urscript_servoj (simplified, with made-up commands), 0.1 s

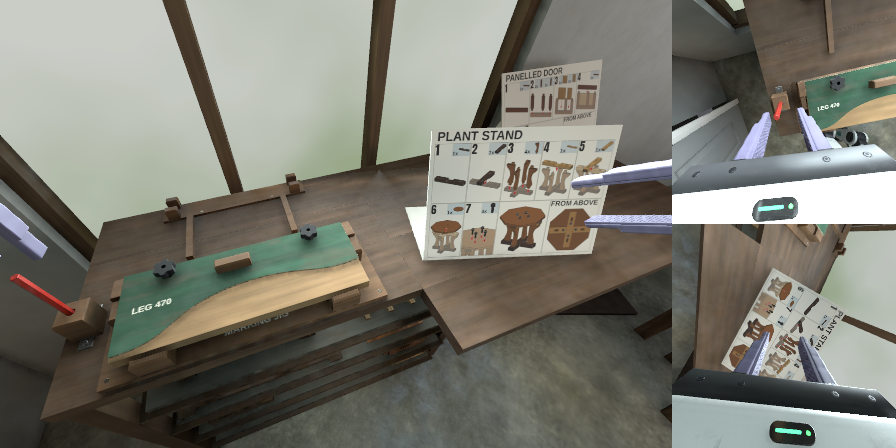R joints 16 63 10 122 73 -80 83, 501 -345 270, 68 26 -69, 53 47 71, 55. L joints 36 93 -24 102 -86 101 32, 356 516 219, 1 1 -100, 36 -93 0, 50. Torso joints 375. Base. Head 6 46. Camera 150 8 545, 69 7 -72, 10 -100 0
right: servoj([0.2741, 1.1072, 0.1820, 2.1352, 1.2820, -1.3908, 1.4557])
right: rq_move(146)
left: servoj([0.6343, 1.6188, -0.4180, 1.7806, -1.4947, 1.7634, 0.5628])
left: rq_move(155)
set_torso([0.375])
set_base([0.000, 0.000, 0.0000])
set_head([0.1000, 0.7998])

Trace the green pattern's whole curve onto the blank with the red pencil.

right: servoj([0.2714, 1.1006, 0.1850, 2.1357, 1.2774, -1.3937, 1.4529])
left: servoj([0.9057, 1.6418, -0.7061, 1.7793, -1.4840, 1.7433, 0.5630])
set_torso([0.376])
set_base([0.000, 0.000, -0.0003])
set_head([0.0974, 0.7998])
